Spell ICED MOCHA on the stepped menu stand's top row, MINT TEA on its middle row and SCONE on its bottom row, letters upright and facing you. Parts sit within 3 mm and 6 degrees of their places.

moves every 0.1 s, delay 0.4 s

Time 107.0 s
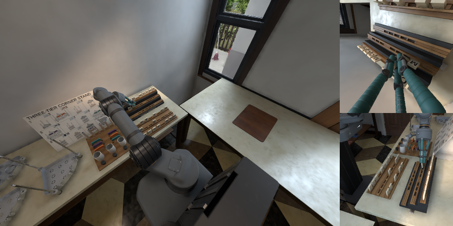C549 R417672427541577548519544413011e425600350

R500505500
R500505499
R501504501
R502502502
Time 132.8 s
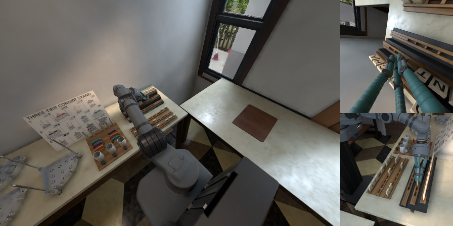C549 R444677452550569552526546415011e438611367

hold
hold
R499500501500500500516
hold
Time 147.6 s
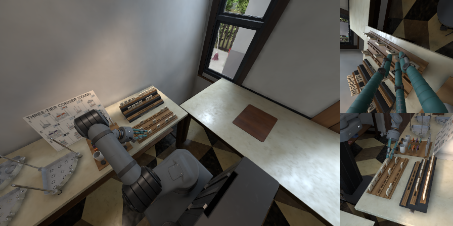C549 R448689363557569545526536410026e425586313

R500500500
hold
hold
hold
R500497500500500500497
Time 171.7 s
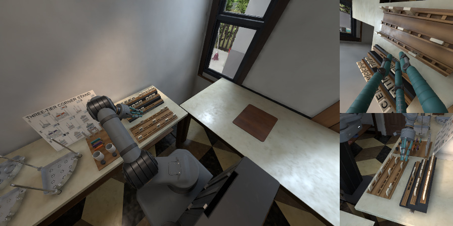C549 R436676395554571545527536411026e426585329

R501509452499501498500
R500510456e493505473
R500510464500502499500
R500509473
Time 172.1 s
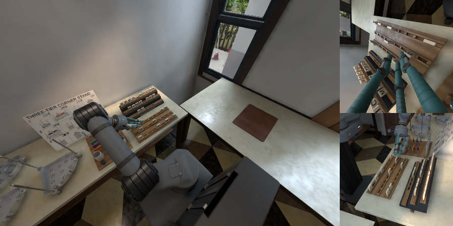C549 R437678373555570545527537411026e424581315

R500506484
R500503494
R500501499
hold
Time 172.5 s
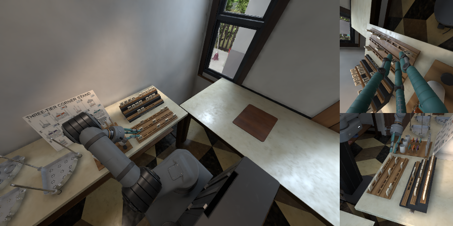C549 R437682357557569545526537411026e421583305

hold
R503506502
R506513503
R506514504
R504510504
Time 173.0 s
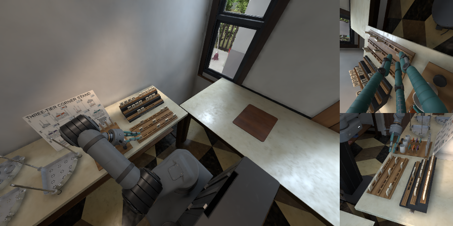C549 R437683355557569544526536410026e421583304

R503505502
hold
hold
hold
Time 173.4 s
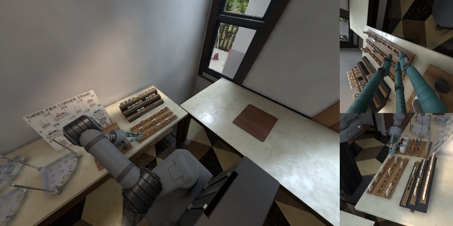C549 R439688356557569544526536410026e420587306

R500500500500500500483
hold
hold
hold
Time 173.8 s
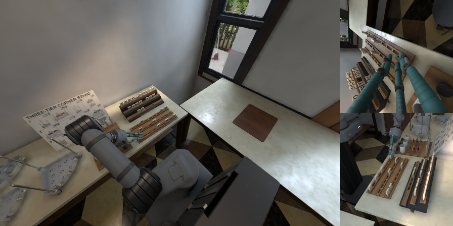C549 R440689357557569544526536410026e421587307

hold
hold
R499497500500500500497
R499490500
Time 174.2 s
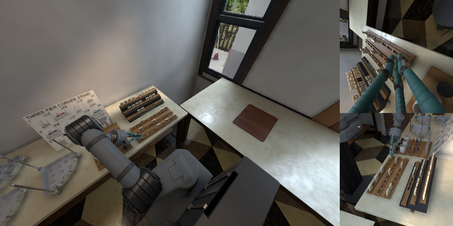C549 R440688357557569544526536410011e421587307

R501483505
R502478513499500501500
R503477524
R504478536499500501500
R504480545499499501500
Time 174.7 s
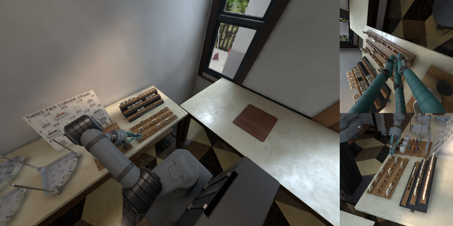C549 R439686357557569544526536410011e422584306

R504483548498499502500
R504486548
R504488549499499502500
R503490550
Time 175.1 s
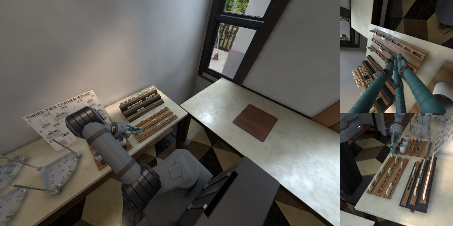C549 R441676369556571543525535410011e427577315

R503491550499499502500
R502493550
R501496550500499502500
R501499550499499502500
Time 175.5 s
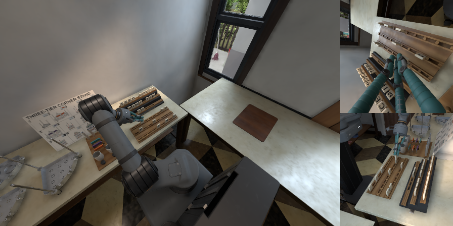C549 R443670390553574542525533409011e431576328

R500502551499499502500e507522534
R499508548500499502500
R497516543500499502500
R496521532500499502500
